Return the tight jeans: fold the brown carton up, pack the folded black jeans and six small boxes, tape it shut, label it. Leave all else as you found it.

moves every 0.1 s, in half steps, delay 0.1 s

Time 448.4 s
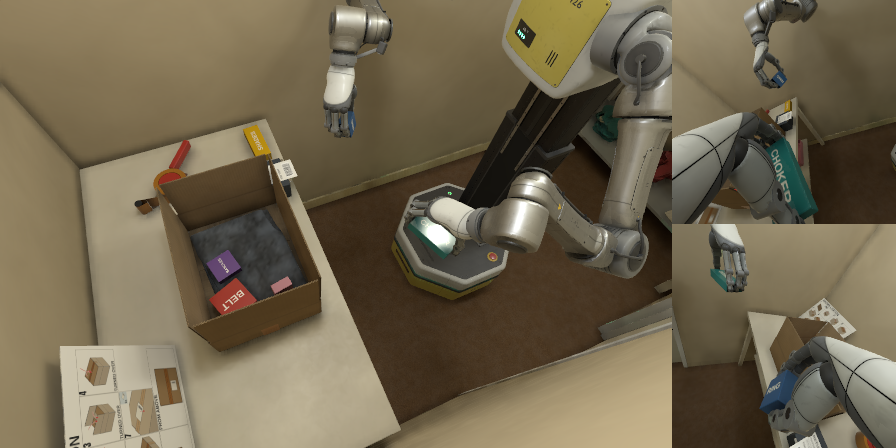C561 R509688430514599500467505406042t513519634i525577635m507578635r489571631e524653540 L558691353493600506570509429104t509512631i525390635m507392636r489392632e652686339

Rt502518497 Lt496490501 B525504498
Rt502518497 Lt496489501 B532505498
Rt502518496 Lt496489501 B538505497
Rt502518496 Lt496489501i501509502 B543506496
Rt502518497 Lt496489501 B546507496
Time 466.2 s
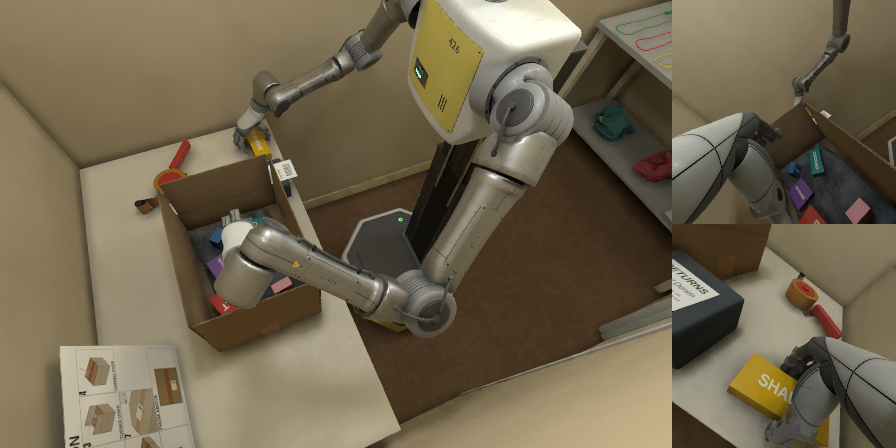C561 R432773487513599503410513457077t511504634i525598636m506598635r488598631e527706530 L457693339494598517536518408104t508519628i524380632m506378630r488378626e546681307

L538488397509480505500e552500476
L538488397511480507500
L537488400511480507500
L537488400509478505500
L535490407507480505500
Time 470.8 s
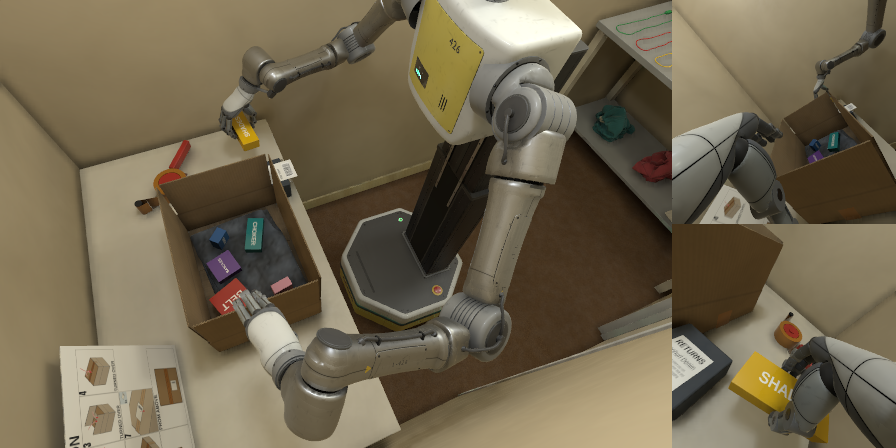C561 R425741474503600501414503450051t513517634i525585635m507585635r489585631e520702533 L471689298479594528557535425104t508519628i524380632m506378630r488378626e567680297

R472410440497488515500t500518497
R472410440495488517500t500518497
R473412442494488515500t500518497
R473410442496488514500t500518497
R475414438496488514500t500518497r500498500
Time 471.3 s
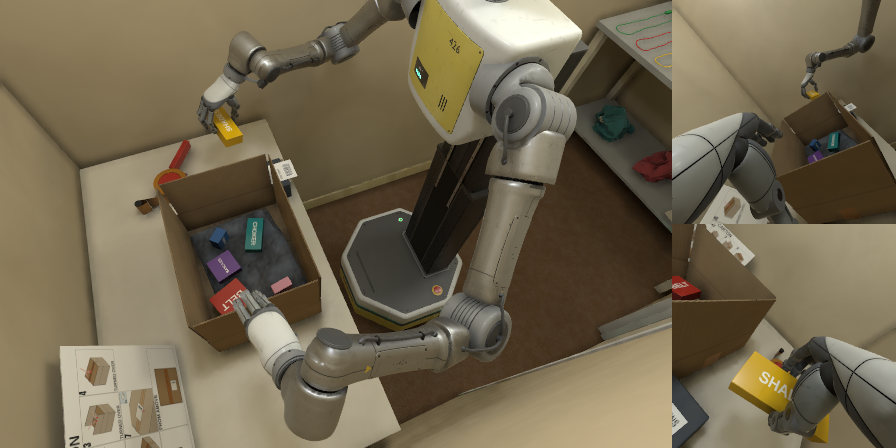C561 R417718458489599497420489441051t513517634i525585635m507585635r489585631e507699528 L471689298479594528557534425104t508519628i524380632m506378630r488378626e567680297

R480416431496484514500t500518497
R494428423496480511500t500518497
R510442414498474507500t500517497
R527462406500468503500t500517497
R540482403502464499500t500517497e458490452
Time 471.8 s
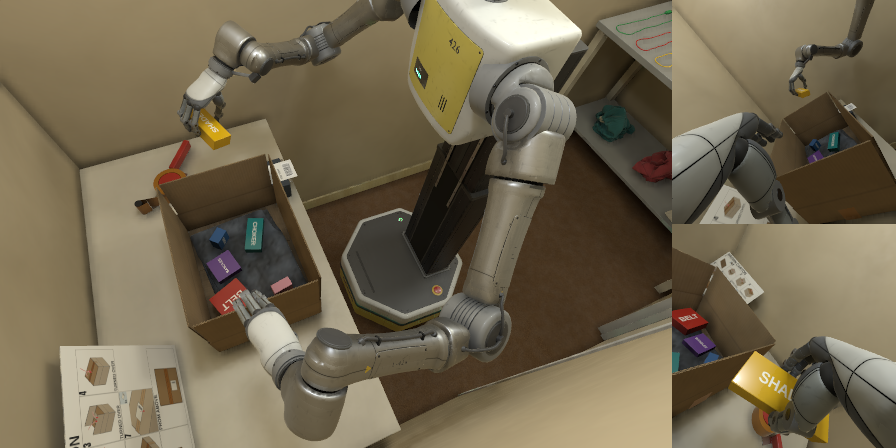C561 R414699437481598492434481427051t513517634i525585635m507585635r489585631e492694520 L471689298479594527557534425104t508519628i524380632m506378630r488378626e567680297

R550496403503464495500t500518497
R554502405503464495500t499518497 L501498502
R554502405502464493500t499517497
R555504406502464493500t499517497
R557504405502462493500t499517497
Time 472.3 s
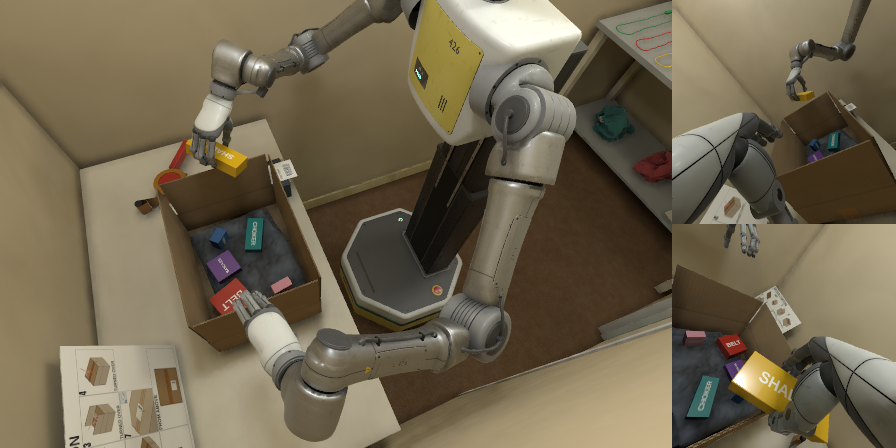C561 R427698410488599491461487409051t513517634i525585635m507585635r489585631e483692507 L471689298479594528557535425104t508519628i524380632m506378630r488378626e567680297

R554504405505462493500t499518497
R554504405505464493500t499518497
R554504405502464493500t499517497e478486420
R554504405502464493500t499517497
R555502406502464493500t499517497
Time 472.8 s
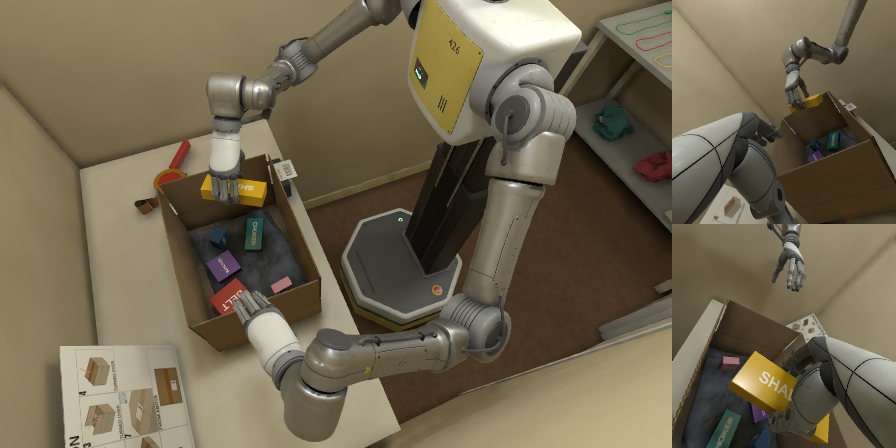C561 R442700384496600493494492400051t513517634i525585635m507585635r489585631e475687489 L471689298479594527557534425104t508519628i524380632m506378630r488378626e567680297

R553512410503464495500t499518497
R548526417505464496500t499518497
R536550437506466498500t499517497
R521574465506470498500t499517497
R507592489506474501500t499517497
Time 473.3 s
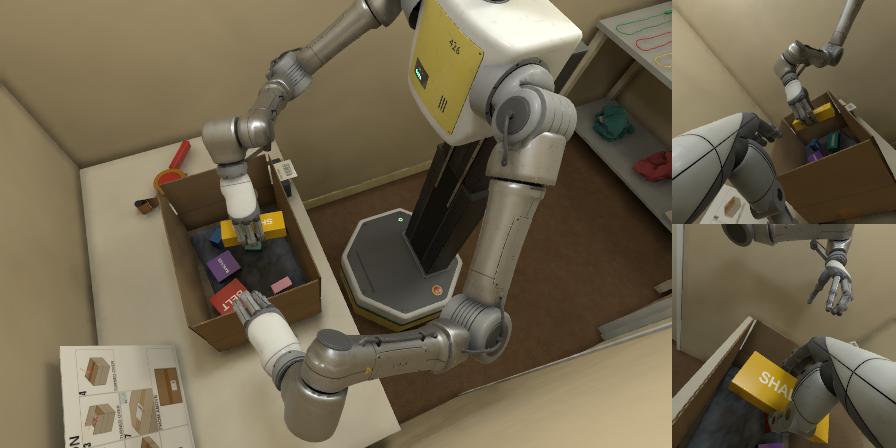C561 R454709362502600498526498404051t513517634i525585635m507585635r489585631e471682468 L471689298479594528557535425104t508519628i524380632m506378630r488378626e567680297

R500598503507478502500t499518497
R501598507507480502500t499518497
R501596507505482503500t499517497
R498596507505482503500t499517497
R499598506507480502500t499517497
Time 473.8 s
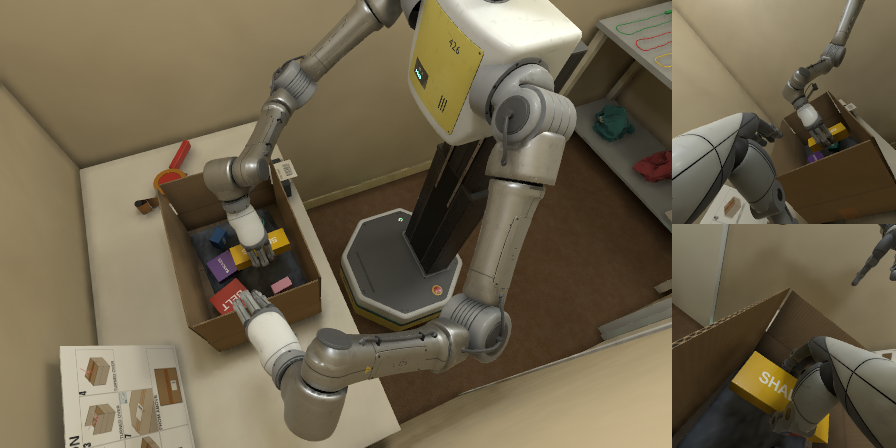C561 R454736363500600505545505411051t513517634i525585635m507585635r489585631e474683462 L471689298479594527557534425104t508519628i524380632m506378630r488378626e567680297

R499586506505484503500t499518497
R499568506504490505500t499518497
R501550507503494503500t499517497
R502536506t498517497
R503530503t498517497
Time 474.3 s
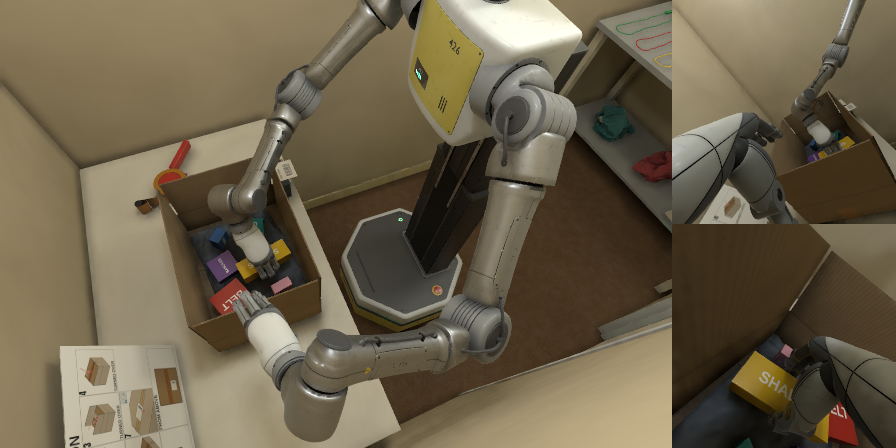C561 R453756364498599510555509417051t513517634i525585635m507585635r489585631e478684453 L471689298479594528557535425104t508519628i524380632m506378630r488378626e567680297

R501528502t498518497
R501528502t498518497
R503528500t498518497
R503522503t498517497
Rt498517497
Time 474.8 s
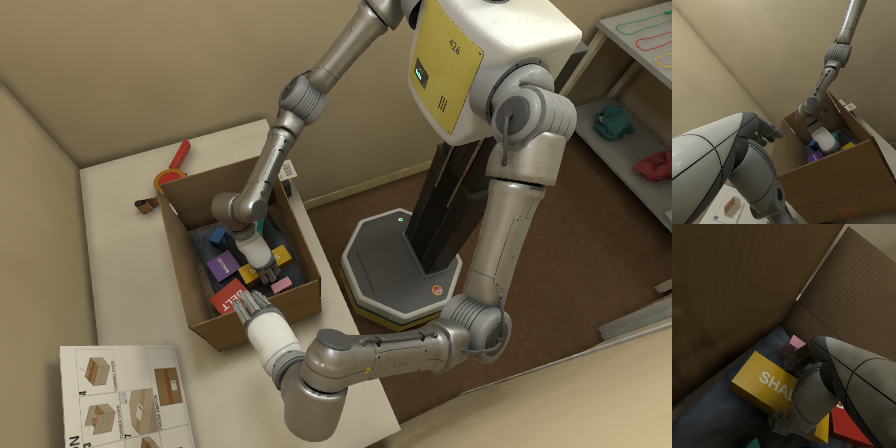C561 R453764363498599510555509417051t513518634i525585635m507585635r489585631e481685449 L471689298479594528557535426104t508519628i524380632m506378630r488378626e567680297

Rt498517497
Rt498518497
Rt498518497
Rt498518497
Rt498517497
R501496504t498517497
Rt498518497
Rt498518497
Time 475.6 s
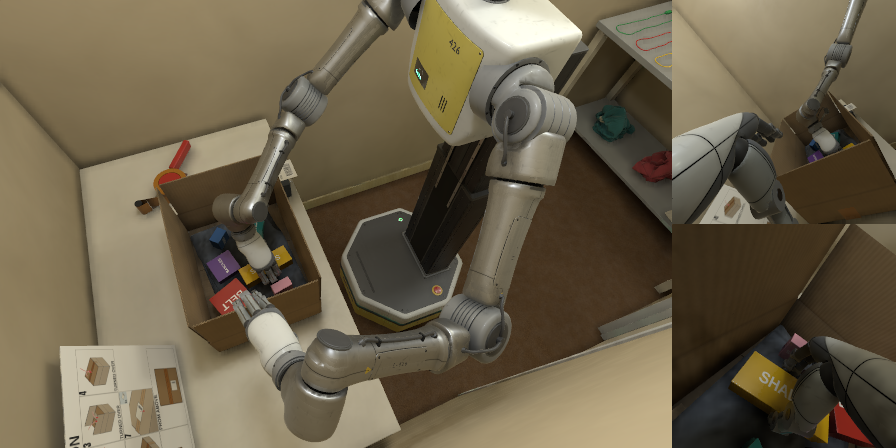C561 R453765363498600510555509417051t513517634i525585635m507585635r489585631e482685448 L471689298479594528557535426104t508519628i524380632m506378630r488378626e567680297

Rt498518497
Rt498517497
Rt498513498i499493499m500496499
Rt499504500i500498500m500499500r500499500
Rt500499500i500501500m500501500r500501500
hold
Ri500501500m500501500r500501500
Rt500500499i500501500m500501500r500502500
Rt500498500i500503500m500503500r500503500
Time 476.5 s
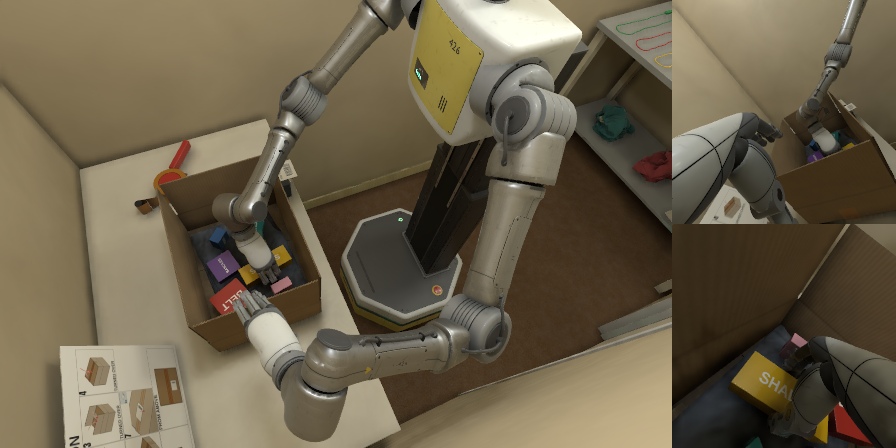C561 R453765363498600510555509417055t513515634i525586635m507587635r489586631e481685449 L471689298479594528557535425104t508519628i524380632m506378630r488378626e567680297

Rt499493500i500506500m500506500r500507500
Rt499492500i500507500m500507500r500507500
hold
R503498503t500498500m500502500
hold
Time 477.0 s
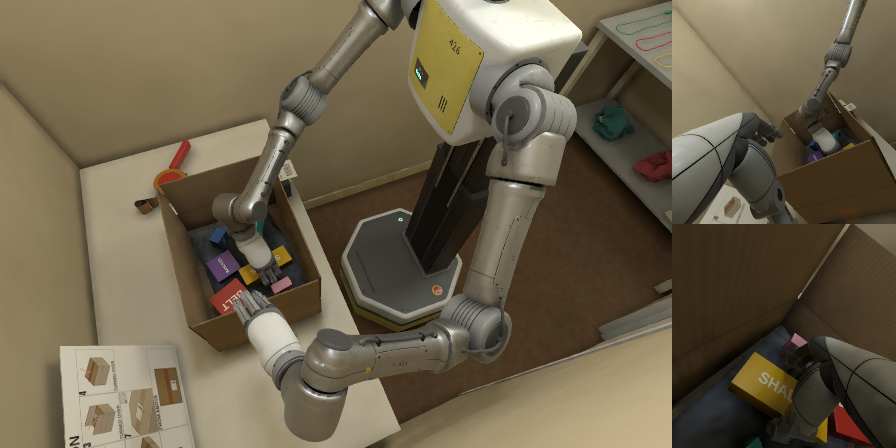C561 R453765363498600510555509417069t512508634i525594635m507594635r488594631e481685449 L471689298479594528557535425104t508519628i524380632m506378630r488378626e567680297

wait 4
L501496504
L499496506
hold
hold
L503498503
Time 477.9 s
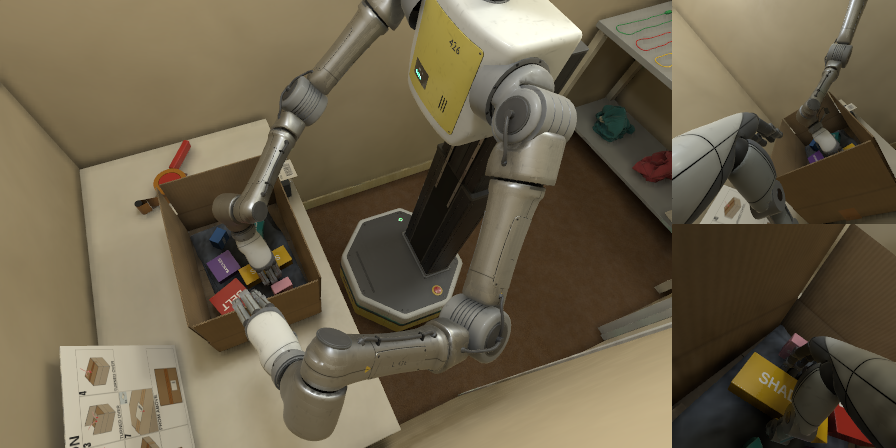C561 R453765363498600510555509417070t512508634i525594635m507594635r488594631e482685449 L470689299479594528557535425104t508519628i524380632m506378630r488378626e567680297

R503492503
R503470503
R503444503
R501428504
R501420504
R501408504
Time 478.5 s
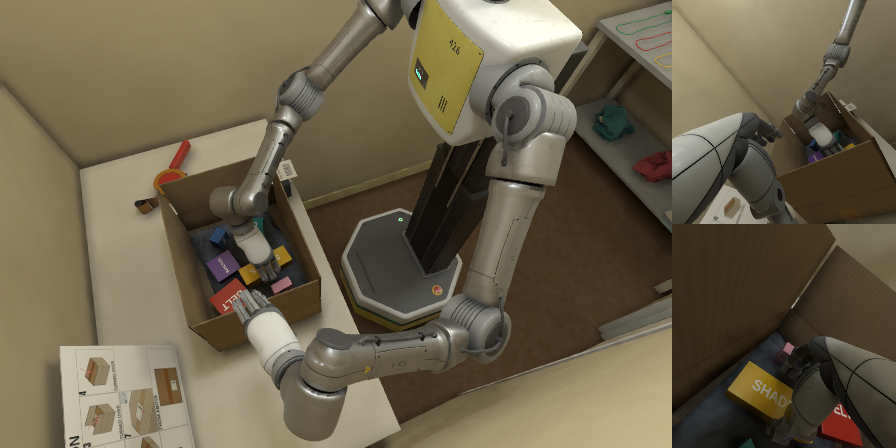C561 R453755363497600509555509417070t512508634i525594635m507594635r488594631e479685453 L470689298479594528557535426104t508519628i524380632m506378630r488378626e567680297

R501396502
R501390502
R500388503
R501388502
R500388503
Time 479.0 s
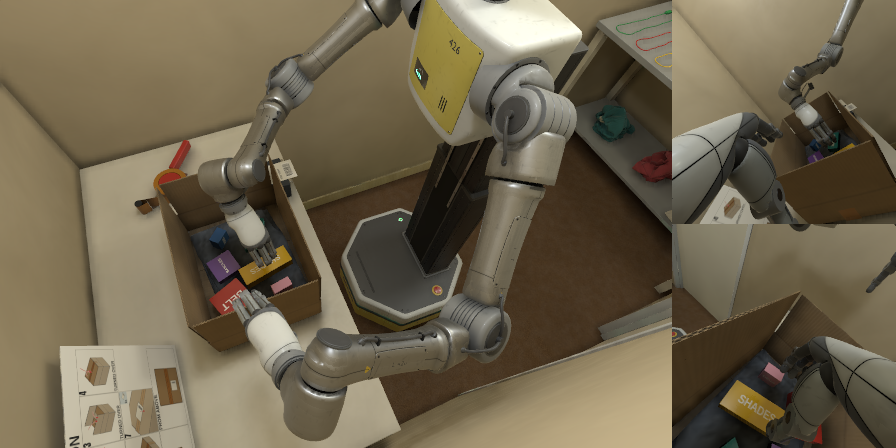C561 R453728363497600509555509417070t512508634i525594635m507594635r488594631e472679459 L470689298479594528557535426104t508519628i524380632m506378630r488378626e567680297

R494392508500502497500
R479398515499508498500
R453422531496520498500
R428448548494530499500
R413468558492534499500
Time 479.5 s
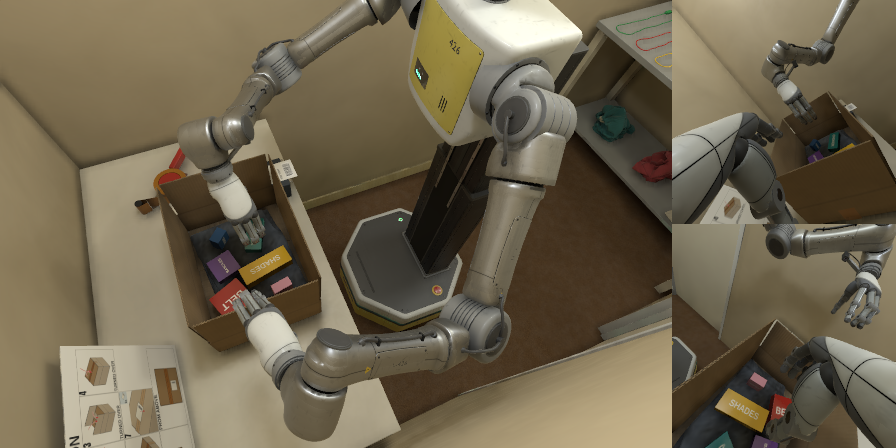C561 R448702366498600508549508413070t512508634i525594635m507594635r488594631e464670462 L471689298479594528557535426104t508519628i524380632m506378630r488378626e567680297

R409478559492536499500
R410482558492536499500
R419482553493534501500
R451490535496522501500
R483496514
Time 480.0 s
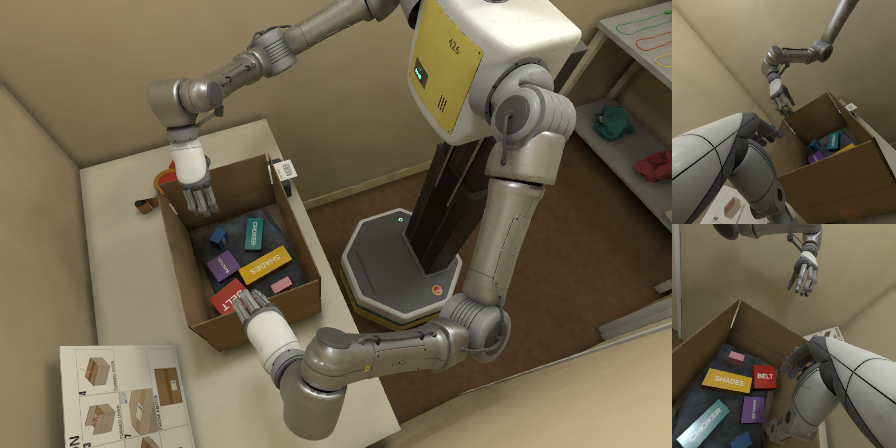C561 R425696380500600501518501402070t512508634i525594635m507594635r488594631e461669476 L470689299479594528557535425104t508519628i524380632m506378630r488378626e567680297

hold
hold
hold
hold
B501501496
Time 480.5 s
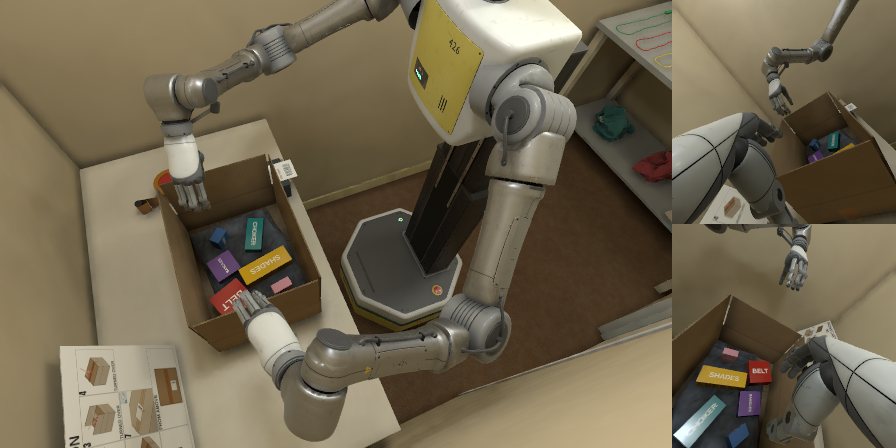C561 R422695382500600500515500401070t512508634i525594635m507594635r488594631e461669477 L470689298479594528557535426104t508519628i524380632m506378630r488378626e567680297

B504504483
B508509465
B511512450
B513514440
B514515437
